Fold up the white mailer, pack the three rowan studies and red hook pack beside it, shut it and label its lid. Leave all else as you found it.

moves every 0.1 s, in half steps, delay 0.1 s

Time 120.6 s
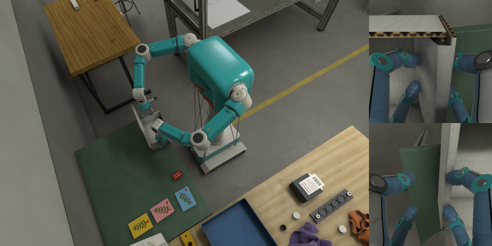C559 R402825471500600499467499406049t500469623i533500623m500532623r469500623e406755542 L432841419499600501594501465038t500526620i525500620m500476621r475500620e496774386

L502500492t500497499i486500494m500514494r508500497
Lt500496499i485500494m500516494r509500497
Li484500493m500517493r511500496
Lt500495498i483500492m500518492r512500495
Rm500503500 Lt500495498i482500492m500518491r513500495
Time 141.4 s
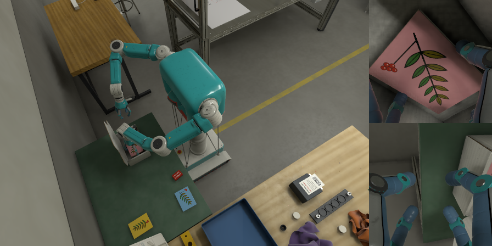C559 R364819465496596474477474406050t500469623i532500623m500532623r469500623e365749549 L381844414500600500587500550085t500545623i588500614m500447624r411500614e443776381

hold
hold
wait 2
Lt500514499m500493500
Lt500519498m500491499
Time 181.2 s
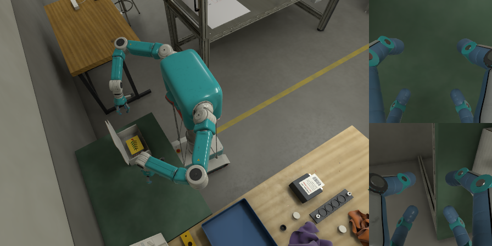C559 R360819471494596474471473408050t500469623i532500623m500532623r469500623e368751555 L425816355500600500597500477080t500547623i546500623m500454623r454500623e492755331

L474496514498506500500 B498521518
R503498503500502500500 L472498514500508500500 B498522514
L474496514500508500500 B498523515
L478496513500506500500 B498523514
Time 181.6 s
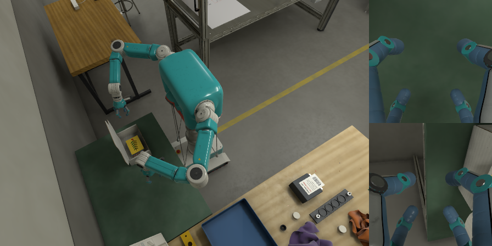C559 R361819465495596474475473407050t500469623i532500623m500532623r469500623e364751550 L424816355501600500597499477080t500547623i546500623m500454623r454500623e492757333

R503496503 L481496510500506502500 B498524513
L484498508 B498525512
R503496503500502500500 L486498507500504500500 B498525510
L488496507500504500500 B499526509
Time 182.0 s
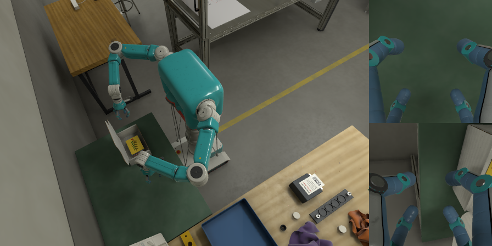C559 R361818463496596474478474406050t500469623i532500623m500532623r469500623e362750547 L423816356500600500597500476080t500547623i546500623m500454623r454500623e491758335

R501498504 L490496508 B499526508
R501498506500502500500 L491498504500502500500
R502498511 L490498506500504500500
R502498511500502500500 L492496506
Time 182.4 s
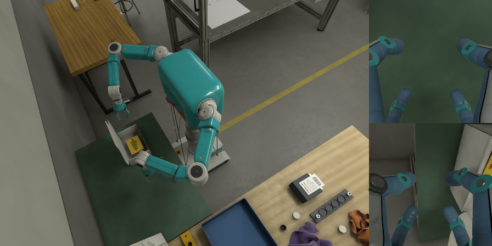C559 R362818462496596474478474406050t500469623i532500623m500532623r469500623e361750547 L423816357500600500597500475080t500547623i546500623m500454623r454500623e491758336

hold
L500498500
hold
hold
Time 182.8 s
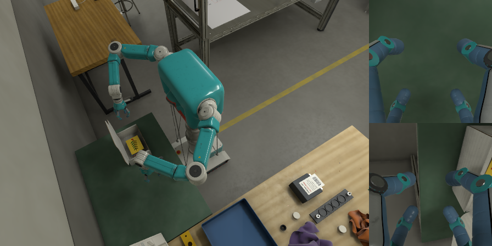C559 R362819463496596474477474406050t500469623i532500623m500532623r469500623e362750547 L422816357500600500597500475080t500547623i546500623m500454623r454500623e490758336

L535508507500522500500 B500500500
L568520515500544500500
L583524514500552500500
L582524518502554500500
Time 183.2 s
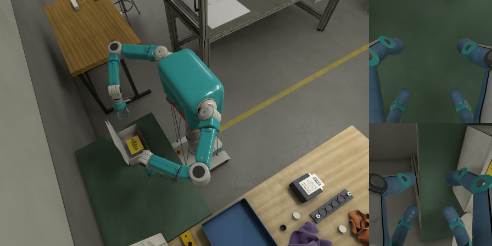C559 R362819463496596474478474406050t500469623i532500623m500532623r469500623e362750547 L431819359500600500589500455080t500547623i546500623m500454623r454500623e500758334

L580524518500552500500
L581524516500552500500
L581524516500552498500
L576522517500548498500
